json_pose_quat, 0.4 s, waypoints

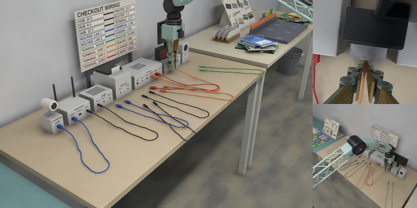R 1020 -231 851, 0 0 -100, 2 -100 0, 11. Base. Camera -14 1279 1567, 54 -70 -47, -80 -60 -1
{"arm": {"position": [1.020, -0.231, 0.851], "rotation": [0.001, 1.000, 0.008, 0.001], "gripper": 0.011}, "base": [0.000, 0.000, 0.000]}

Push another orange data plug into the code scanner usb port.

{"arm": {"position": [1.032, -0.230, 0.851], "rotation": [0.003, 1.000, 0.009, 0.001], "gripper": 0.000}}
